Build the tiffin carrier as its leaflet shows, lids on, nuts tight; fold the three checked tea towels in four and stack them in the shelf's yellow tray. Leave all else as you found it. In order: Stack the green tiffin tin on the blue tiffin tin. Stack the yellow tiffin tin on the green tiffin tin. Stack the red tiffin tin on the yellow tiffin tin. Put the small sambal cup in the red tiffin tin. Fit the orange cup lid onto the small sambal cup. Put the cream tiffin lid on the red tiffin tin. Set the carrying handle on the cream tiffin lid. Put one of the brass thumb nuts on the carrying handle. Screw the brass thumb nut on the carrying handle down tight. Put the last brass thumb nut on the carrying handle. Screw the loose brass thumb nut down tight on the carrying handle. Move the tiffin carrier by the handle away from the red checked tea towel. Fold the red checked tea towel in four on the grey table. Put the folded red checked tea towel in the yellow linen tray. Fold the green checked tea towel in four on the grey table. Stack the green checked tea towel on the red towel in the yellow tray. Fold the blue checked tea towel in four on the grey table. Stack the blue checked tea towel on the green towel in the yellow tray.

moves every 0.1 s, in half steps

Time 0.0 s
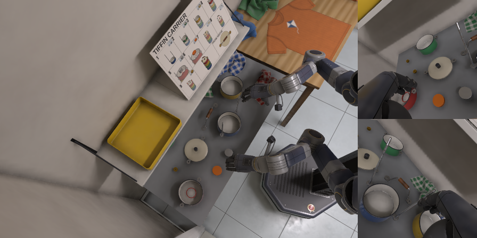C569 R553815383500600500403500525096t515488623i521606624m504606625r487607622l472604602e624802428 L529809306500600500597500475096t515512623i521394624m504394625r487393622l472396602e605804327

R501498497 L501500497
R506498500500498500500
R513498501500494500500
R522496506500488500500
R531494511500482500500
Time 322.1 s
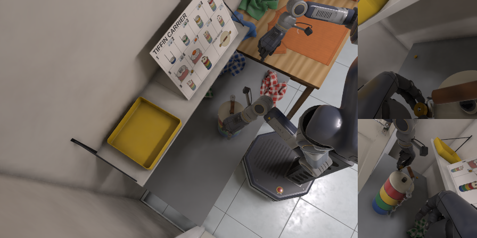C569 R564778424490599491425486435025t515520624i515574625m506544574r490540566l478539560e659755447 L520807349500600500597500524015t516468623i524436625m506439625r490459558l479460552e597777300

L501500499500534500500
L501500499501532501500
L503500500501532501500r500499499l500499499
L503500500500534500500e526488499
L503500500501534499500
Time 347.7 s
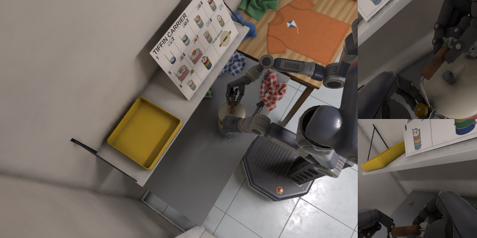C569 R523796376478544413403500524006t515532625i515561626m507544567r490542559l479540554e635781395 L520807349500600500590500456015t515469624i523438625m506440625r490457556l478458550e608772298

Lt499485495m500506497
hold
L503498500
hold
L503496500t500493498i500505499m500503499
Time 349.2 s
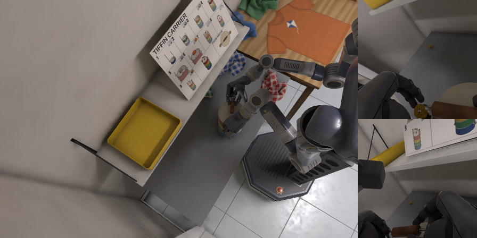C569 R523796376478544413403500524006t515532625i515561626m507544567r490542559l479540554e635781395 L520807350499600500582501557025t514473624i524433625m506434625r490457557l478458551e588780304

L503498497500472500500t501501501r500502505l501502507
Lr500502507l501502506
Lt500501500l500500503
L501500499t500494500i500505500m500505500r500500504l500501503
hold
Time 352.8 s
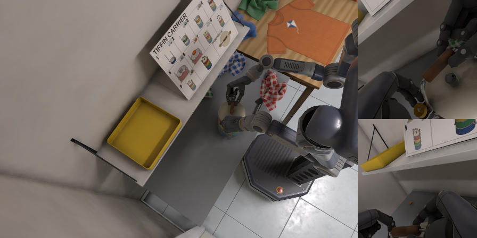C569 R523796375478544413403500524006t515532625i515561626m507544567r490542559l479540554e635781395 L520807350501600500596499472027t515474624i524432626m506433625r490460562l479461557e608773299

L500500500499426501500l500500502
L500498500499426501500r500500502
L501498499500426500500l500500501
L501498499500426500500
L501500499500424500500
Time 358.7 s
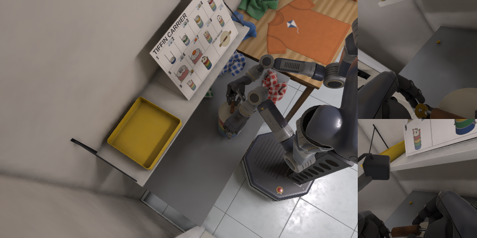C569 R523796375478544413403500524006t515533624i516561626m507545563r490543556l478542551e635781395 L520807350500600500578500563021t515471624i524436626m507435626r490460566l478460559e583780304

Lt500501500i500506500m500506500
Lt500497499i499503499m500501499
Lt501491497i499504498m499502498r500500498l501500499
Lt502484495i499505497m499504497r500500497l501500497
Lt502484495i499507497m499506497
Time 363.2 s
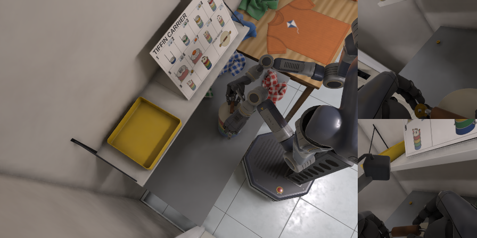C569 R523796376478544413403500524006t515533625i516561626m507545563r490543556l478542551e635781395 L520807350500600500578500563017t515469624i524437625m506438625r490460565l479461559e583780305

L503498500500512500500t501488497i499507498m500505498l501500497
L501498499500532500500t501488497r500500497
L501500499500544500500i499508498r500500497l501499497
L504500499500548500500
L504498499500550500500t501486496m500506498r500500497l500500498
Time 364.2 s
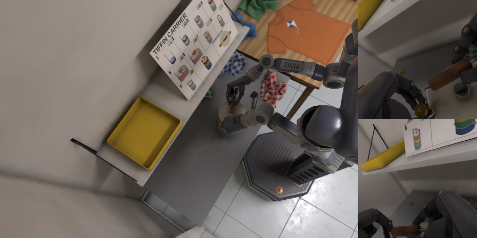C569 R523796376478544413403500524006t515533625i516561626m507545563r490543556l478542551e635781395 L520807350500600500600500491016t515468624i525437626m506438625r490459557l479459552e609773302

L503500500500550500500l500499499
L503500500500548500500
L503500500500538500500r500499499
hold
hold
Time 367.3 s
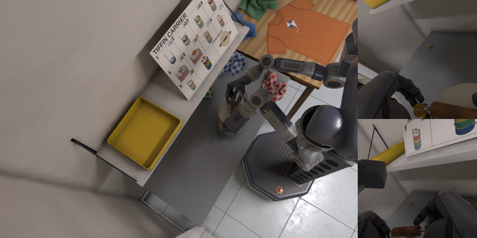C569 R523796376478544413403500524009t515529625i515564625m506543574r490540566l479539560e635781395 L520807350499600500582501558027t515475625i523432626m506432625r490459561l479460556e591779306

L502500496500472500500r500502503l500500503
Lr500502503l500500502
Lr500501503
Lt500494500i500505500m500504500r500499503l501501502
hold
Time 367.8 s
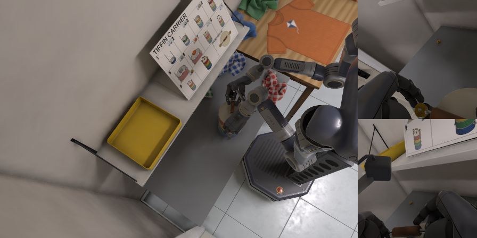C569 R523796375478544413403500524009t515529625i515564625m506543574r490540566l479539560e635781395 L520807350500600500578500563023t515472625i523435626m506434625r490460565l479461559e584780305

Lt500494500i500506500m500504500
Li500501500m500505501
Lt501499499m500505500
Lt501497499i500502499m500502500
Lt501491497i500506498m500502498r500500499l500500499
Lt502484496i499508498m499505497r500500497l500500497
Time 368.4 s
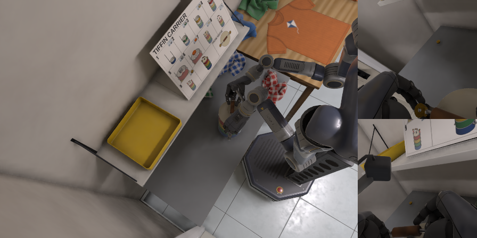C569 R523796375478544413403500524009t515529625i515564625m506543574r490540566l479539560e635781395 L520807350500600500578500563018t514470624i524437625m507438626r490460566l479461560e584780305

Lt502480494i499510497m499507496l501500497
Lr500500497
L501498499500512500500m500507497r500500497l501499497
L501498499500532500500i498510497
L501498499500544500500r500500497
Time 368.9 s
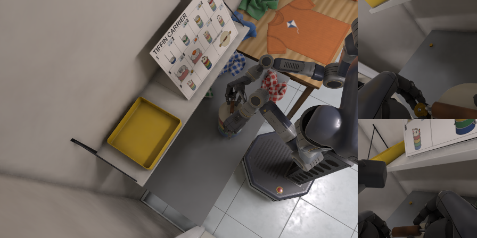C569 R523796376478544413403500524009t515529625i515564625m506543574r490540566l479539560e635781395 L520807350501600500587499550015t514468624i524438625m506439625r490460561l479460555e591779306

L503500500500550500500r500500497l500500498
L503500500501550501500
L501498499501550501500r500499498l500500498
L501498499499550501500
L503498500499550501500
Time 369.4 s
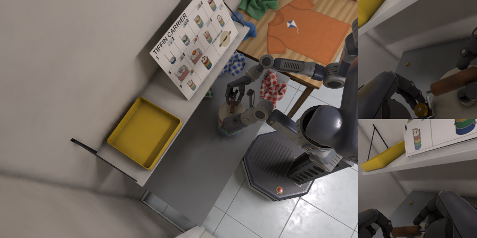C569 R523796376478544413403500524009t515529625i515564625m506543574r490540566l479539560e635781395 L520807350500600500600500505015t514468624i524437626m506439625r491459558l479460552e607774304

L503498500501548501500r499499499l500499499
L504500499500548500500
L504500499500550500500
L503498500500550500500r500499499l500499499
L503498500500538500500t501491498i499506499m500503499
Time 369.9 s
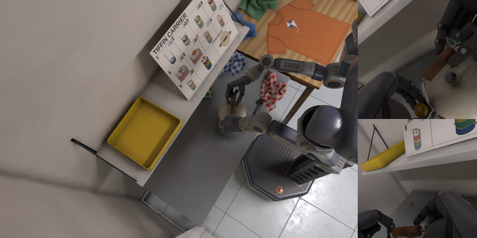C569 R523796375478544413403500524009t515529625i515564625m506543574r490540566l479539560e635781395 L520807350500600500592500461015t514468624i524437626m506439625r490458556l478459551e610772301

L503498500500520500500t501500500i500501500m500501500r500501500l500501500
Lt500501500i500499500m500499500r500501501l500501501
Lt500502500i500497500m500497500
L503500500t499503500i500496500m500496500
Lt500503500i500496500m500496500
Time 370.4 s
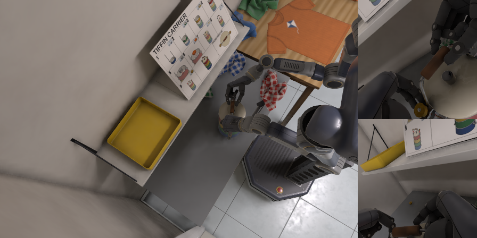C569 R523796376478544413403500524009t515529625i515564625m506543574r490540566l479539560e635781395 L520807350500600500590500456023t514472625i524433626m506435625r490459557l478460552e610772300

Lt500503500r500500501l501500501
Lr500501504
Li500500499m500499500l501501505
hold
L501498499500482500500r500500502l500501503
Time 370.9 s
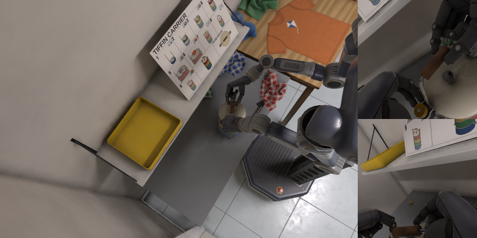C569 R523796376478544413403500524009t515529625i515564625m506543574r490540566l479539560e635781395 L520807350500600500590500457027t514474625i524432625m506433625r490460561l479461557e610772300

L501500499500452500500r500500502l500500502
L503500500500432500500r500500502l500500502e502502520
L503498500500426500500r500500502
L501498499500426500500r500500502l500500502
L501498499499426501500r500500502
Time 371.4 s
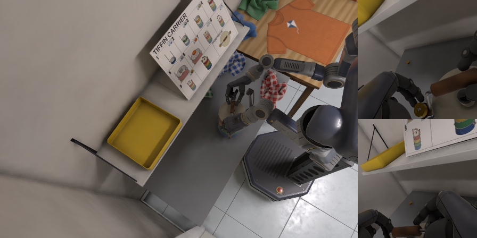C569 R523796376478544413403500524009t515529625i515564625m506543574r490540566l479539560e635781395 L521807350501600500598499520027t514474625i524432625m506432625r490460564l478461559e607774305

L500498500500424500500r500500502
L500500500503424500500
L500500497500442500500
L502500496499474499500
hold
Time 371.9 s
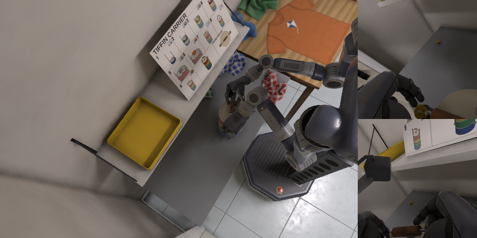C569 R523796376478544413403500524009t515529625i515564625m506543574r490540566l479539560e635781395 L520807350500600500578500563027t514474625i524432625m506432625r490460566l478461560e585780306

L504498499500500500500
L504498499500500500500t501494500i500507500m500505500
Li500510500
Lt500494500i499504500m500505500
Lt500500499i499499500m500505500
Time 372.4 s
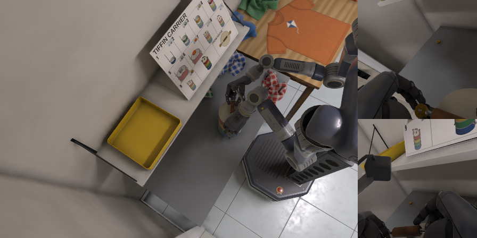C569 R523796376478544413403500524009t515529625i515564625m506543574r490540566l479539560e635781395 L520807350500600500578500563019t515471625i524437626m506438625r490460566l478461560e585780306

Lt500497499i499502500m500501500
Lt501490498i499506499m500502499r500500499l501500499
Lt502485496i499509498m500504498r500500497l501500497
Lt502487497i499506498m500503498
L501500499500510500500t502486496i499507498m500504498r500500497
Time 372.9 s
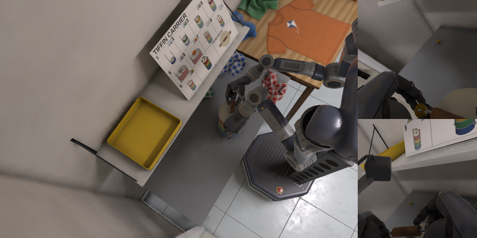C569 R523796376478544413403500524009t515529625i515564625m506543574r490540566l479539560e635781395 L520807350500600500578500562016t515469625i524438626m506439625r490460563l479461557e585780306

L501500499500530500500r500500497l501500497
L501500499501546501500
L501500499501550501500t501486495i499508497m500504498r500500497
L503500500500550500500t501487496r500500497l500500498
L501500499499550501500t501485496i498509497m500505498l500500498
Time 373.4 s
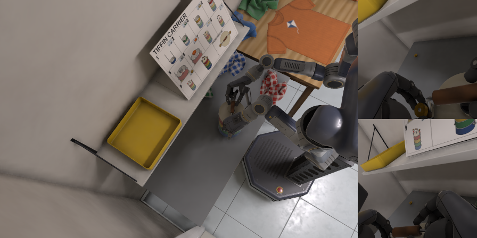C569 R523796375478544413403500524009t515529625i515564625m506543574r490540566l479539560e635781395 L520807350501600500596499529016t515469624i524438626m506439624r491460560l479461554e603775306

L501498499500550503500t501488497r500499498l500500498
L501498499501550501500i498508498m500504499l500499498
L503498500500550500500r499499499
L504500499500550500500r499499499
L501500499500548500500
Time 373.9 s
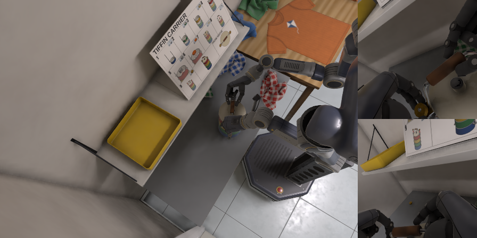C569 R523796376478544413403500524009t515529625i515564625m506543574r490540566l479539560e635781395 L520807350500600500597500477016t515469624i524437626m507438625r490459557l479460552e610772303

L501500499500548500500r500499499l500499499
L503500500500538500500
L503498500500520500500
Lr500498499l500499500
hold
hold
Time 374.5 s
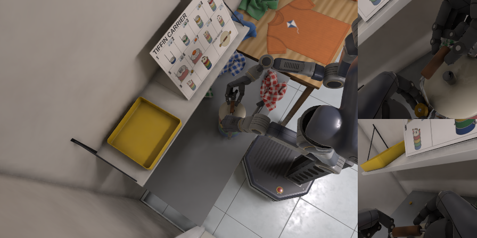C569 R523796376478544413403500524009t515529625i515564625m506543574r490540566l479539560e635781395 L520807350500600500590500456016t515469624i524437626m507438625r490457556l478458551e610772301

Lt501494499i499504499m500502499r500501500
Lt500501500i500501500m500501500l500501500
Lt500501500i500498500m500498500
Lt500502500i500497500m500497500
Lt500503500i500496500m500496500
Lt500504500i500496500m500495500r500501502l501500501
Lm500497500r500501504l501502505
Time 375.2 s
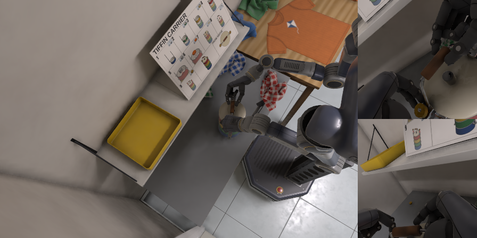C569 R523796376478544413403500524009t515529625i515564625m506543574r490540566l479539560e635781395 L520807350500600500590500456025t514473625i524433626m507434625r490458556l478459551e610772301

L501500499i500499499l500501504
Lr500501506l500501503
Lt501500500l500500502
L501500499500482500500r500500504
L503500497500452500500r500500502l501500502
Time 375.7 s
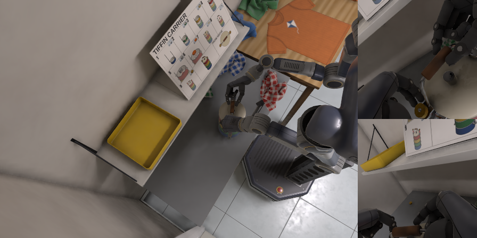C569 R523796375478544413403500524009t515529625i515564625m506543574r490540566l479539560e635781395 L520807350501600500592500461028t515475625i524432625m507432625r490460564l478460556e610772301

L504500499500432500500r500500502e503502521
L503498500499426501500l500500502
L500498500499426501500l500500502
L499498499501426501500
L500498500500426500500
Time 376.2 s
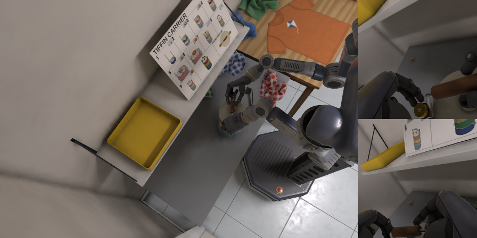C569 R523796376478544413403500524009t515529625i515564625m506543574r490540566l479539560e635781395 L520807350500600500596500527028t515475625i524432625m507432625r490460566l478460559e604775306

L501498501501424499500
L500500497500442500500
L500500494500472500500
hold
hold
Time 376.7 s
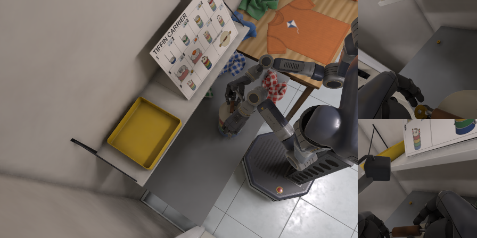C569 R523796376478544413403500524009t515529625i515564625m506543574r490540566l479539560e635781395 L520807350500600500577500563028t515475625i524432625m507432625r490460566l479460559e586780306

Lt500494499i500507500m500505500
Li500510500
Lt500494500i500504500m500505500
Lt500501500m500505500
Lt500499500i499502500m499500500
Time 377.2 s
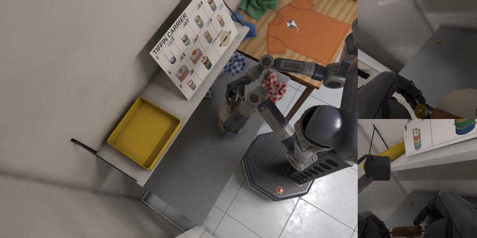C569 R523796376478544413403500524009t515529625i515564625m506543574r490540566l479539560e635781395 L520807350500600500578500563019t515471625i524437625m507438625r490460566l479460559e586780306

Lt501493498i499506499m500502499r500500499
Lt501487497i499508498m500503498r500500497l500500497
Lt501490497i499505498l501500497
L503500500500512500500t501489497i499507498m500504499r500500497
L503500500500532500500t502488497i499508498r500500497l501499498
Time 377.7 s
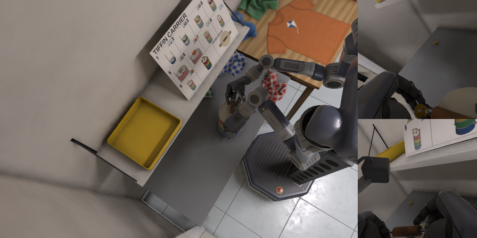C569 R523796376478544413403500524009t515529625i515564625m506543574r490540566l479539560e635781395 L520807350500600500582500558016t515470624i524438625m506440625r490460562l479460556e588780307

L503498500500546500500l500500498
L504500499500550500500t502486496i499509497m499505498r500500497l500500498
L501500499500550500500t502485496i498510497r500500497l500500498
L501500499499548501500t502484495i498511496m499506497l500499498
L501498499500548503500r500499498l500499498
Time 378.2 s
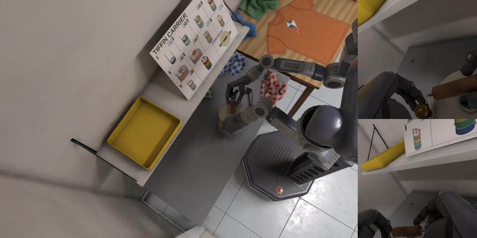C569 R523796376478544413403500524009t515529625i515564625m506543574r490540566l479539560e635781395 L520807350500600500599500515015t515469624i524439626m506441624r491460558l479459553e605775306

L503498500501550501500m500505498l500499498
L504500499500550500500r499499499
L504500499500550500500
L503500500500550500500r499499499l500499499
L503500500500550500500
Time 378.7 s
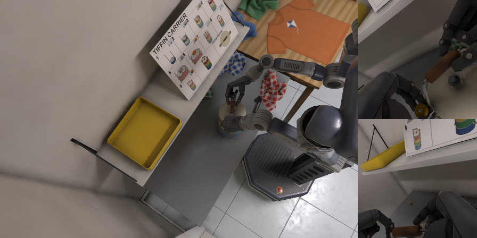C569 R523796375478544413403500524009t515529625i515564625m506543574r490540566l479539560e635781395 L520807350500600500595500468015t515469624i524438626m506440624r490459557l478458551e611772302

L503498500500538500500t501492498i499506499m500503499
L503498500500518500500t500499500i500500501m500501500r500501501l500501501
Lt500502500i500499500m500498500
Lt500503500i500497499m500497500
Lt500503500i500496499m500496500
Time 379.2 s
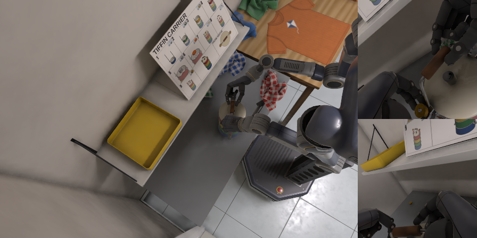C569 R523796375478544413403500524009t515529625i515564625m506543574r490540566l479539560e635781395 L520807350500600500590500456020t515472624i525436626m506438625r490459557l478459552e610772301

Lt500503500m500496500
Lt500501500i500496500m500497500r500500501
Lt500501500i499498500m500497500r500500502l501502503
Lr500499505
Lr500500504l501501505
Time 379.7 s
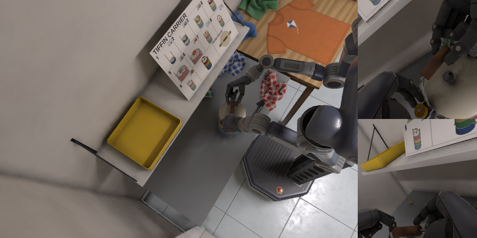C569 R523796376478544413403500524009t515529625i515564625m506543574r490540566l479539560e635781395 L520807350500600500590500456027t515474624i524432625m506433625r490459561l478461555e610772301

L501500499500484500500m501499500
L503500497500454500500r500500502l500500503e509496516
L504500499500432500500r500500502
L503498500500426500500r500500502l500500502
L500498500501426501500r500500502
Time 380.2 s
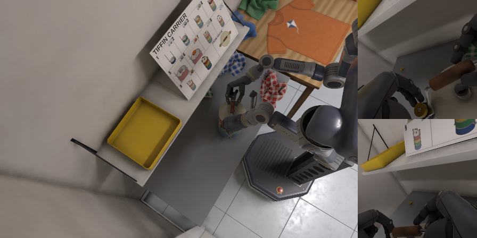C569 R523796376478544413403500524009t515529625i515564625m506543574r490540566l479539560e635781395 L521807350501600500600499506027t515474624i524432625m507433625r490459564l478461559e610772305

L499498499500424500500r500500502
L500498500500424500500
L500498500500426500500
L500500497500442500500
L503500495499472499500
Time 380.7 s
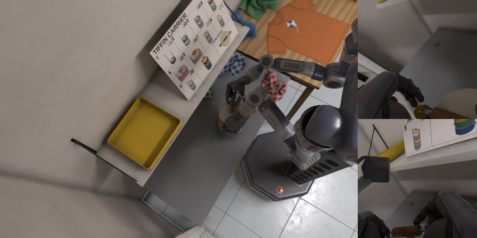C569 R523796376478544413403500524009t515529625i515564625m506543574r490540566l479539560e635781395 L520807350499600500578501563027t515474624i524432625m507433625r490459566l478461559e588780307

hold
L504500499
Lt500495500i500505500m500507501
Lm500509501
Li500506500m500505500
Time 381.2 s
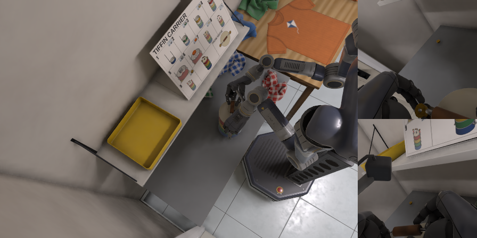C569 R523796375478544413403500524009t515529625i515564625m506543574r490540566l479539560e635781395 L520807350500600500578500563020t515472625i524436626m507438626r490459566l478461559e586780307

Lt500501500i500506500
Lt500498500i500501500m500503499
Lt501491498i499502499m499506498r500500499l501500499
Lt501485496i499504498m499508498r500500497l501500497
hold
L503498500501512501500i499505498r500500497
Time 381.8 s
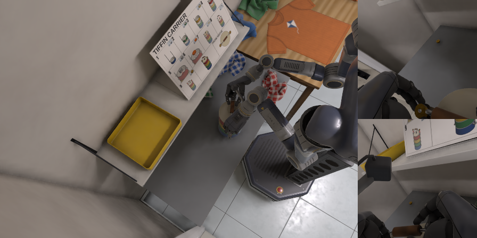C569 R523796376478544413403500524009t515529625i515564625m506543574r490540566l479539560e635781395 L520807350501600500578500563017t515470624i524438625m506440626r490460563l479461557e586780307

L501498501501532501500m500507497r500500497l501500498
L503500500500544500500l501499498
L504500499500548500500t501486496i499507498m500508496r500500497l500499498
L503498500501550501500t500484496i499508498m500509497l500500498
L503498500501550501500t500483495i499510497m500509496r500499497l500500498
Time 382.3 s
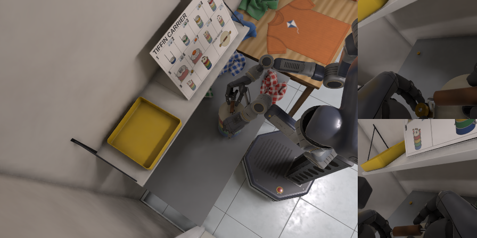C569 R523796375478544413403500524009t515529625i515564625m506543574r490540566l479539560e635781395 L520807349501600500596499529015t516469624i523437625m506441625r490460560l479460554e604775307

L503498500499550501500t500484495l500499498
L503498500499550501500r500499498l500499498
L504500502501550501500r500499498
L504500502503550500500
L504498502501550499500
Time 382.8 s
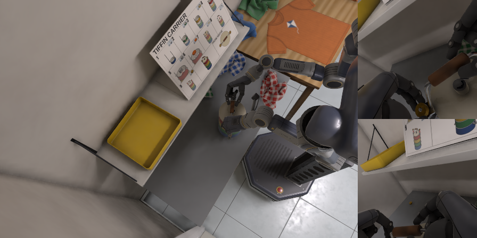C569 R523796375478544413403500524009t515529625i515564625m506543574r490540566l479539560e635781395 L520807349500600500598500482015t516469624i524438625m507441625r490458556l478459551e611772304

L504498502500550500500t499484495m499508497r499499499l500499499
L501498501499540501500
L501498501
L503498500500504500500
hold
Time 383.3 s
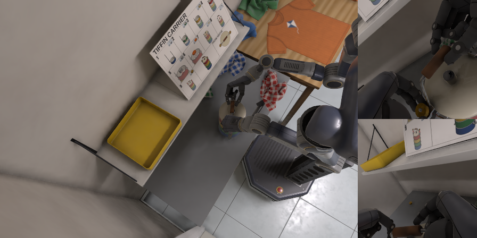C569 R523796376478544413403500524009t515529625i515564625m506543574r490540566l479539560e635781395 L520807350500600500590500456015t515469624i524438625m506441625r490457556l478458551e610772302

hold
Lt500492498i499505499m500504499
L501500499t500501500i499500500m500500501
Lt500502500i500499500m500498500
Lt500502500i500497500m500497500
Lt500503500i500496500m500496499
Lt500504500i500495500m500492500r500501502l500501501
